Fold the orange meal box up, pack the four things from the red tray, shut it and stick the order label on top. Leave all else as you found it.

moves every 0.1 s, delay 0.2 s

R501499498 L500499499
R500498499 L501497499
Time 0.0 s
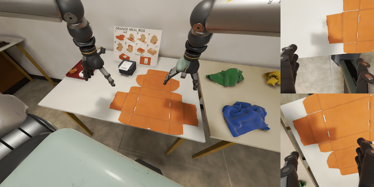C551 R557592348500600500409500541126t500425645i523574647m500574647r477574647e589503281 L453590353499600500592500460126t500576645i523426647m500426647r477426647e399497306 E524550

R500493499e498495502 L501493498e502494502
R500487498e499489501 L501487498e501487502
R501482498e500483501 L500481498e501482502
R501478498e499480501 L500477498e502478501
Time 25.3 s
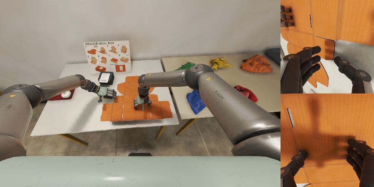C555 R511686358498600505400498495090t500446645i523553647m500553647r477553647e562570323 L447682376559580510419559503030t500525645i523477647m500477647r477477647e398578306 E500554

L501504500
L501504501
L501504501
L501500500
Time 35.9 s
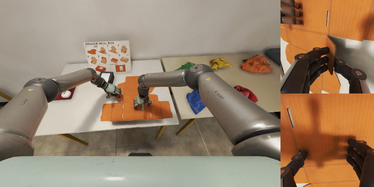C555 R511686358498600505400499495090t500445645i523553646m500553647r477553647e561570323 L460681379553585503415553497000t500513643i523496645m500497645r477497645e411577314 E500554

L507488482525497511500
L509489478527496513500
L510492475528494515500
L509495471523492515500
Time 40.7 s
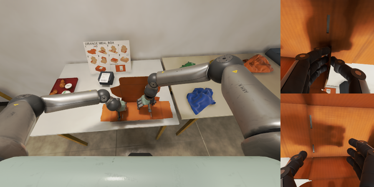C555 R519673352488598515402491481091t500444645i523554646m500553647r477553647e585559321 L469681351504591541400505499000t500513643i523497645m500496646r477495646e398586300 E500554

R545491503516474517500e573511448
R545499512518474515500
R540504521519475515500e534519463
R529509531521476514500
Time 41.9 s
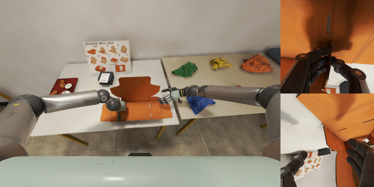C555 R550669370423559525464491407091t500445645i523553646m500553647r477553647e622571298 L468682351504591542400505499000t500513643i523498645m500497646r477496646e397586300 E500554

R491502500502500500500
R481506499504500500500
R471509498506500500500
R464510498507500499500
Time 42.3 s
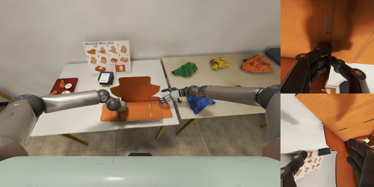C555 R548670370423559526463492407091t500445645i523553646m500553647r477553647e621572298 L468682351504591542400505499000t500513643i523498645m500497646r477496646e397586300 E500554

R464510496506500499500
R469508494506501498500
R473507491505501498500e490506505
R476504489504502498500
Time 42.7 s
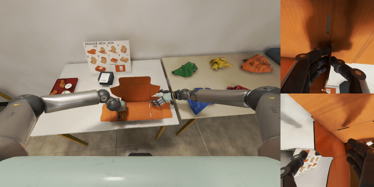C555 R535674369424557530464501407091t500445645i523553646m500553647r477553647e616577300 L468682351504591542400505499000t500513643i523498645m500497646r477496646e397586300 E500554

R479503488503502498500
R480504487502501498500
R486506490502501499500
R493508494
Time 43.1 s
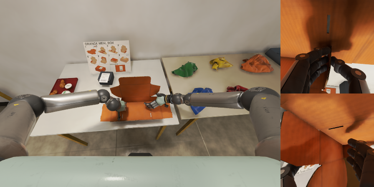C555 R524676365426557536462508408091t500445645i523553646m500553647r477553647e614579301 L468681351504591542400505499000t500513643i523498645m500497646r477496646e397586300 E500554

R498506496 Lt500492497i500501500m500506498r500510495
hold
hold
hold
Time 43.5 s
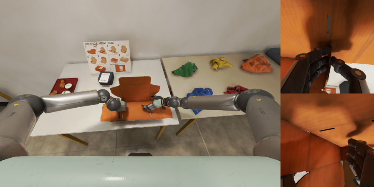C555 R520679363427557538461510409091t500445645i523553646m500553647r477553647e612582301 L468682351504591542400505499000t500513643i523498645m500497646r477496646e397586300 E500554

hold
R500502499t500501500
R500505499
R500507499
R500508498
R500508498t500502500
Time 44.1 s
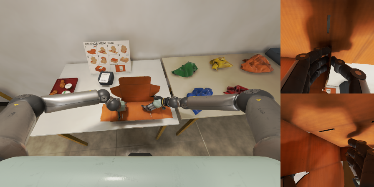C555 R520679363427557538461511409091t500445645i523553646m500553647r477553647e612582302 L468682351504591541400505499000t500513643i523497646m500497646r477496646e397586300 E500554

R500508498
R500508497
R500508497t500502501
hold
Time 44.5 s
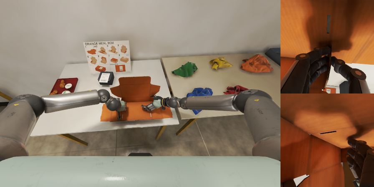C555 R520681364428558538461512409091t500445644i523553646m500553647r477553647e611583302 L469682351504591542400505499000t500513643i523497646m500497646r477496646e397586300 E500554

hold
R500508496t500503501
R500509496
hold
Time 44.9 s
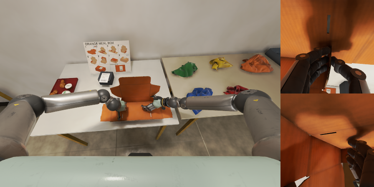C555 R520681364428558538461511409091t500445645i523554646m500553647r477553647e611583302 L468682351504591542400505499000t500513643i523497646m500497646r477496646e397586301 E500554

R500510497i500499501
Rt500501500i500495500m500496500r500497500
Rt500499500i500492501m500493500r500493500
Ri500488501m500490500r500490500 L499506498
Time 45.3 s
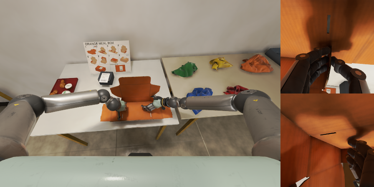C555 R520681364428558538461510409090t500446645i523553646m500553647r477553647e610583302 L468682352504591542400505499000t500513643i523497646m500497646r477496646e397586301 E500554

Ri500486501m500489500r500488500
R501510497m500488500r500488500
Rm500495500r500495500
Ri500487500m500495500r500495500
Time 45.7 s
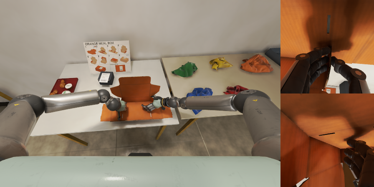C555 R520681363427558537461509408081t500444645i523550646m500542647r477542647e610584302 L469682352504591542400505499000t500513643i523498646m500497646r477496646e397586301 E500554

Rm500496500r500497500
Ri500487501
Ri500487501
hold
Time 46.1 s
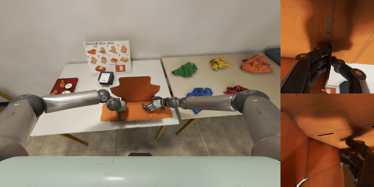C555 R520682363427558536461509408076t500443645i523549646m500537647r477536647e610584302 L469682352504591542400505499000t500513643i523498646m500497646r477496646e397586301 E500554

R502510500
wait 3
Ri500493501
Rt500511501i500497501m500497500r500497500
R502509500t500512500i500496500
hold
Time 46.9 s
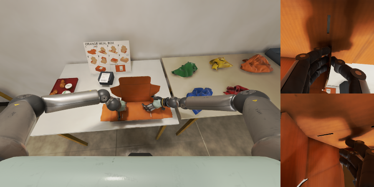C555 R520682363427558536461508408073t500444645i523548646m500535647r477535647e610584303 L469682352504591542400505499000t500513643i523498646m500497646r477496646e397586301 E500554

hold
R501510498i500494501
hold
hold
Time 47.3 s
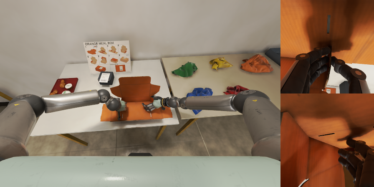C555 R520682364427557536461508408060t500454645i523550645m500532647r477533647e610584302 L469682352504591542400505499000t500513643i523498646m500497646r477496646e397586301 E500554

hold
L500502499t500496499m500503499r500505498
L500503498t500501500i500501500m500501500r500501500
L502503498499501500500i500499500m500499500r500499500
L504501498499503501500
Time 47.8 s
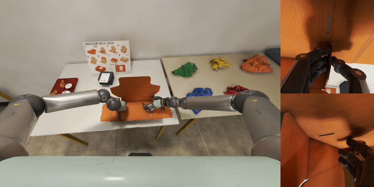C555 R520682363427557536461508408060t500455645i523550645m500532647r477533647e610584302 L469682351504591541400505499000t500514644i523498646m500497646r477496646e397586301 E500554

L510497498498509502500t500500499i500498500m500498500r500498500
L515494499497515503500i500498500m500498500r500498500
L517493500497519504500t500504500i500494500m500494500r500494500
L517494500497522505500t500510500i500487500m500487500r500487500
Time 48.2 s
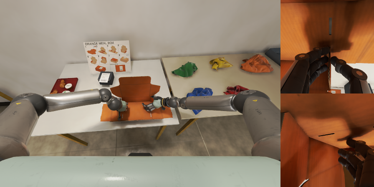C555 R520682363427558536461508408060t500455645i523550645m500532647r477533647e610584302 L473681350506592538401502511003t500516644i523496646m500495646r477494646e400585303 E500554

L518498500498527507500t500515501i500483501m500483501r500484501
L519501501500532508500t500515500i500486501
L516502505502535509500t500513500e514489514
L510503509504534510500i500496500e512487513
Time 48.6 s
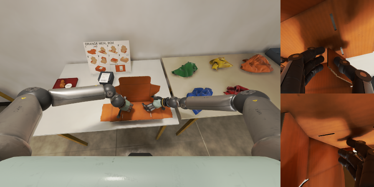C555 R520682363427557536461508408060t500455645i523550645m500532647r477533647e610584302 L480680350510594533410495544026t500526645i523483646m500483647r477482646e404583307 E500554

L506502512506530509500e509489510
L503502511506525507500t500502500r500499500
L501501506503514504500t500500501
L499500502501503501500t500498500
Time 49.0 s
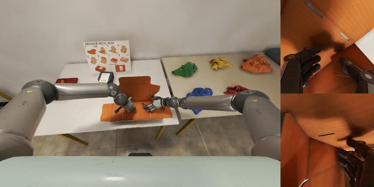C555 R520682363426557536461508408060t500455645i523550645m500532647r477533647e610584302 L484681354513593533442480579040t500536644i523478646m500478647r477478647e409579312 E500554

L498498497498491498500t500498501
L496497494495480495500t500497500
L492495491492472494500t500497501
L488493490490469493500
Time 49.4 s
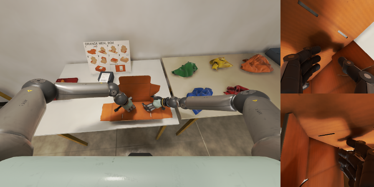C555 R520681363426557536461508408060t500455645i523550646m500532647r477533647e610584302 L484680354513594533441481578038t500533645i523477646m500477647r477477647e409578312 E500554

L477489490490472492500t500498500
L467485492490478492500t500498500e470490486
L463473495491486492500e465481485
L467463495494495494500t500498500e466476485
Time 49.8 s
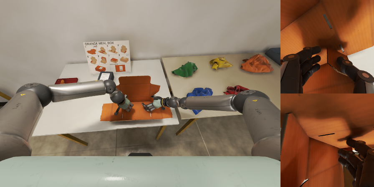C555 R519682363426557536461508408060t500455645i523550646m500532647r477533647e610584302 L474676350511597523411500545036t500531645i523477646m500477647r477477647e401579307 E500554

L468466487495505497500t500497500
L466474478496513500500t500497500
L464485467496520502500t500497500
L465493458497523503500t500497500
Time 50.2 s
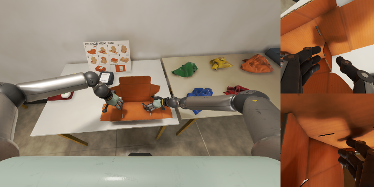C555 R520682363426557536461508408060t500455645i523550645m500532647r477533647e610584302 L461663345517597516411508546034t500529645i523477646m500477647r477477647e390571302 E500554

L473501449497522503500t500497500
L485507446498518503500
L493515450498514503500
L498523462499510503500
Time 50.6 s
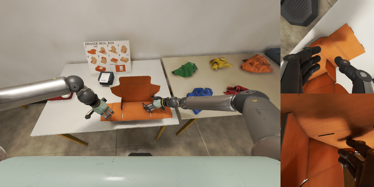C555 R520682363427557536461508408060t500455645i523550645m500532647r477533647e611584302 L448661326516598507430507571030t500525645i523477646m500477647r477477647e377566290 E500554

L500537478e504515499
L502547493500502501500e509520504
R502511498 L501540505e510518506
L501528512
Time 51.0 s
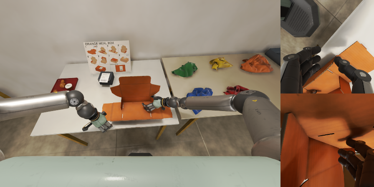C555 R520681364426557536461508408060t500455645i523550646m500532647r477533647e610584302 L447673313514599504439506579029t500525645i523477646m500477647r477477647e374569285 E500554

L501513519501500500500
R502510498 L500503524502499500500
L500497527503498499500
L501498526502497499500
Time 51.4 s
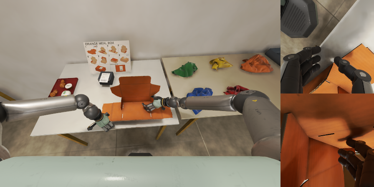C555 R520682363426557536461508408060t500455645i523550645m500532647r477533647e610584302 L447683320513599505439504579029t500525645i523477646m500477647r477477647e379575288 E500554

L504499524501494498500
L508499523501490497500
L513500522499484496500
L519501522497477495500
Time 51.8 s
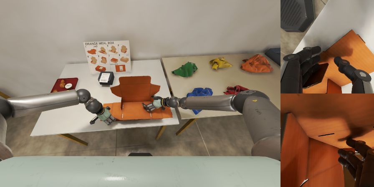C555 R520682363426557536461508408060t500455645i523550645m500532647r477533647e610584302 L449683330516598508432505573029t500525645i523477646m500477647r477476647e382576291 E500554

L525501518493471495500r500502500
L530500513490468494500e522510517
L532501508487467494500
L531501503485468495500
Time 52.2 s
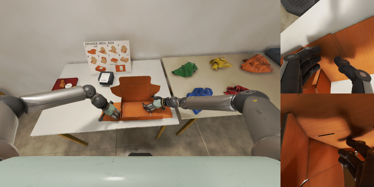C555 R520682363426557536461508408060t500455645i523550645m500532647r477533647e611584302 L458683338520598507412514546029t500525645i523477646m500477647r477477647e387579295 E500554

L530500498484473497500
L527498496485480499500r500499500
L521498494486489500500i500498501
L515499492488496500500
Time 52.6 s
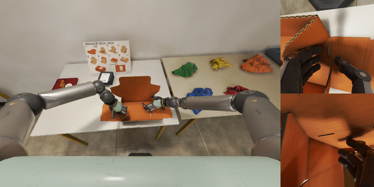C555 R520682363426557536461508408060t500455645i523550646m500532647r477533647e610584302 L472683338525597493403525497029t500525645i523479646m500477647r477478647e399585302 E500554

L508500494493499500500i500497501
hold
hold
hold
